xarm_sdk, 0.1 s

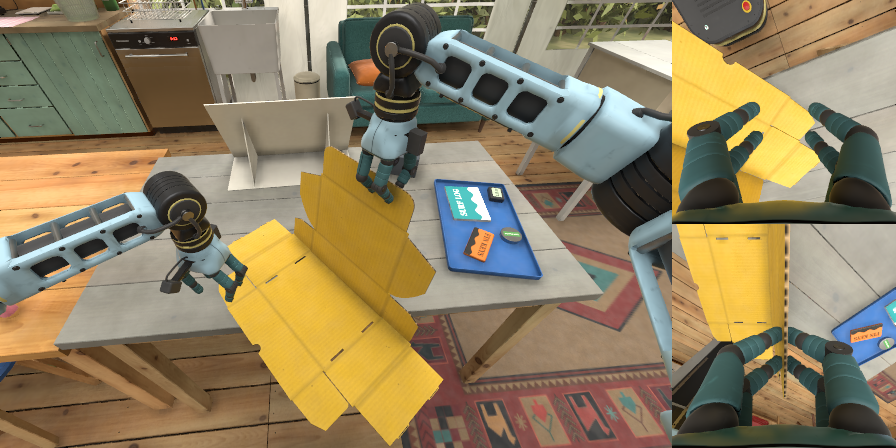R 515 -128 1071, -2 1 -100, 60 -80 -1, 0, tips 19 -7 130, 19 6 129, -19 5 129, -19 -7 130. L 476 192 888, 0 1 -100, 36 93 0, 50, tips 19 33 131, 19 -33 131, -19 -33 131, -19 33 131. Base. Head -6 46. Camera 135 -8 1391, 69 -7 -72, -10 -99 0
right.set_servo_cartesian([515.0, -127.8, 1071.3, -179.2, 0.6, 36.5])
right.set_gripper_position(0)
right.move_thumb(18.6, -6.8, 129.7)
right.move_index(18.6, 5.7, 128.6)
right.move_middle(-18.6, 5.3, 129.0)
right.move_ring(-18.6, -7.3, 129.9)
left.set_servo_cartesian([475.7, 191.8, 887.8, 179.7, -0.3, 158.9])
left.set_gripper_position(379)
left.move_thumb(18.5, 33.1, 131.0)
left.move_index(18.6, -32.9, 131.0)
left.move_middle(-18.6, -32.6, 130.9)
left.move_ring(-18.6, 32.9, 131.3)
base.move(0.0, 0.0, 0.0)
head.move(-5.8, 45.9)

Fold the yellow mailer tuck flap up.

right.set_servo_cartesian([549.5, -105.0, 1072.7, -180.0, 0.0, 55.5])
right.move_thumb(18.6, 16.8, 115.2)
right.move_index(18.6, -25.2, 105.8)
right.move_middle(-18.6, -26.7, 104.7)
right.move_ring(-18.6, 27.8, 102.8)
left.set_servo_cartesian([484.0, 151.6, 870.1, 179.8, -0.3, 166.2])
left.set_gripper_position(382)
left.move_thumb(18.5, 33.2, 131.0)
left.move_index(18.6, -32.7, 131.0)
left.move_middle(-18.6, -32.9, 131.0)
left.move_ring(-18.6, 33.0, 130.6)
base.move(-0.1, 0.0, 0.0)
